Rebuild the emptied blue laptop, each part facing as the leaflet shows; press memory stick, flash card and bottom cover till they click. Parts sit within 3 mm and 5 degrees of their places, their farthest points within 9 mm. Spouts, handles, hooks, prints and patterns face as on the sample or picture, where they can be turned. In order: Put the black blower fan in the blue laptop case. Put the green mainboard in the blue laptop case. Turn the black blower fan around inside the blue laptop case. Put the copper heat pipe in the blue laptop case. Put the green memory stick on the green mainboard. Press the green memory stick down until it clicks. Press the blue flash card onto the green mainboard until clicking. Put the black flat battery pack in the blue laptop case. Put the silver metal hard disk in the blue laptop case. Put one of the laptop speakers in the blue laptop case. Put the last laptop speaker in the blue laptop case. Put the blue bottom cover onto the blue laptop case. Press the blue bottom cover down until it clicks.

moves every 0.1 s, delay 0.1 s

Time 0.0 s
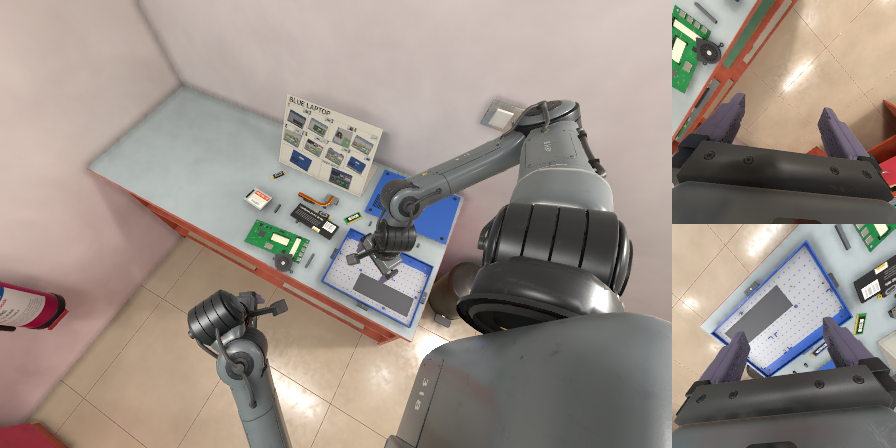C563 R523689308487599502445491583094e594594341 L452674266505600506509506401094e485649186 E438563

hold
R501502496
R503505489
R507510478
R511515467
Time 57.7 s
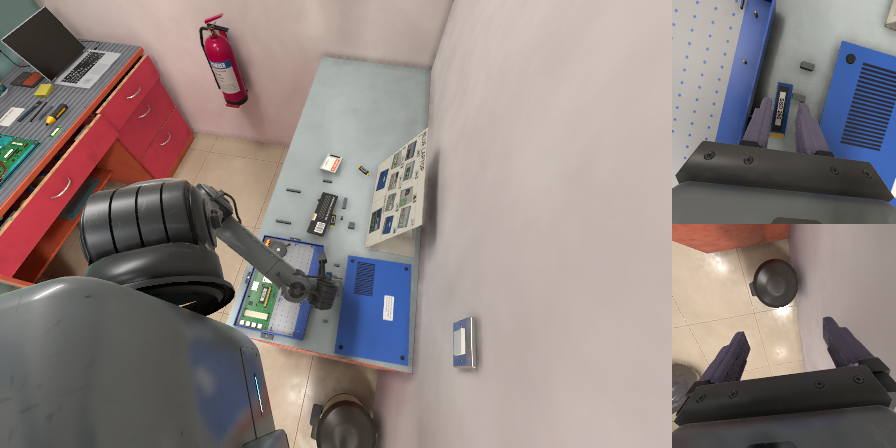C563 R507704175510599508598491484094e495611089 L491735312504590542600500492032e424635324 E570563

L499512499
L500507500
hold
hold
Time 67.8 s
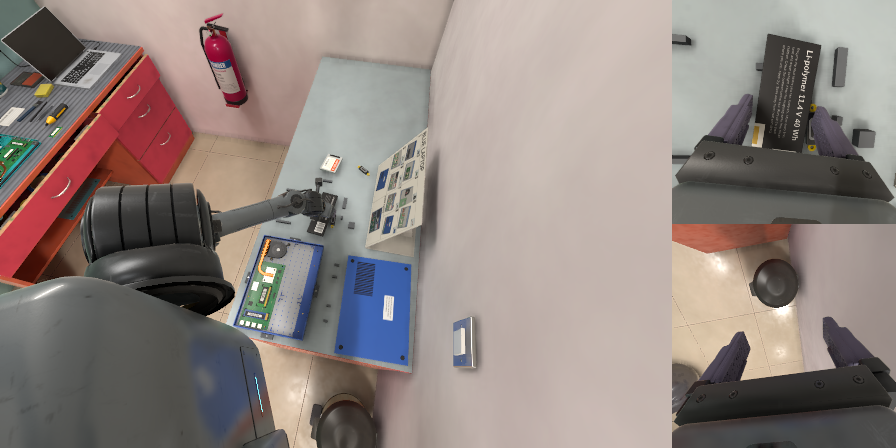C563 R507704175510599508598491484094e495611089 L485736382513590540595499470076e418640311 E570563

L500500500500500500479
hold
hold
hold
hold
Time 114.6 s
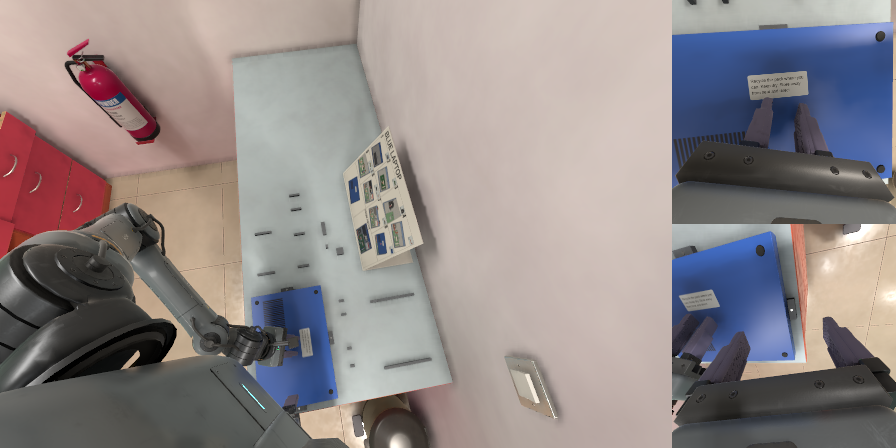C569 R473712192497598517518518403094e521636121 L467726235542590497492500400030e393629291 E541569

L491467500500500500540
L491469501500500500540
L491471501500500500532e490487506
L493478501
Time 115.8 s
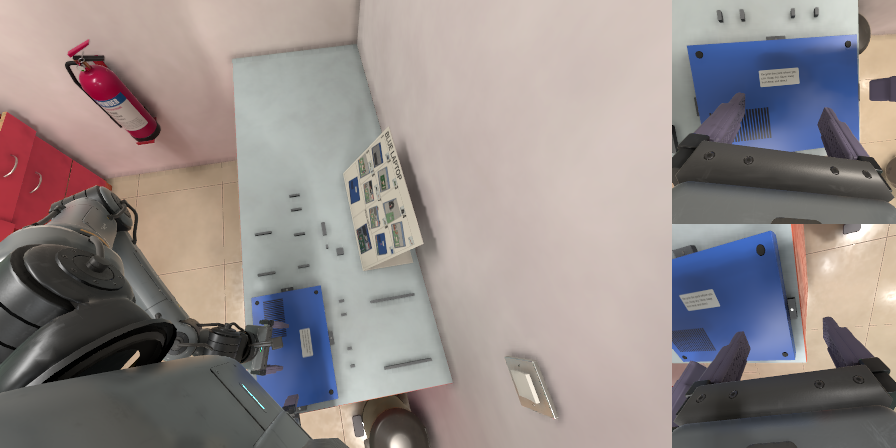C569 R473712192497598517518518403094e521636121 L461707236542591497492500400094e384620295 E541569

hold
hold
hold
hold
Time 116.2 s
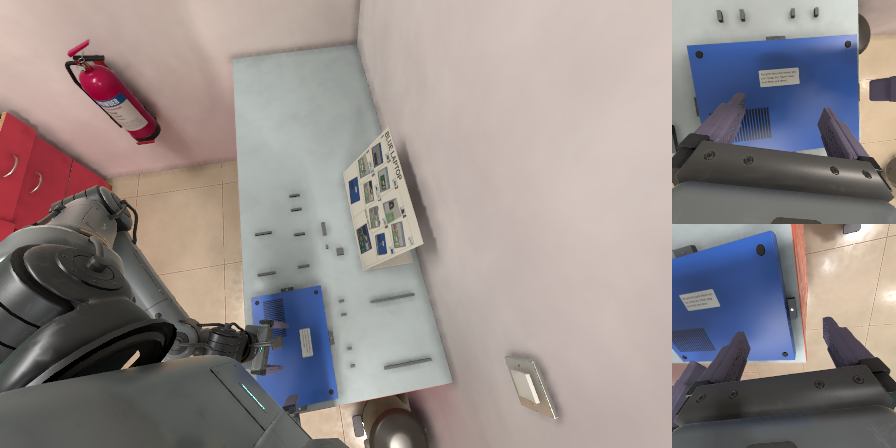C569 R473712192497598517518518403094e521636121 L461707236542591497492500400094e384620295 E541569

done
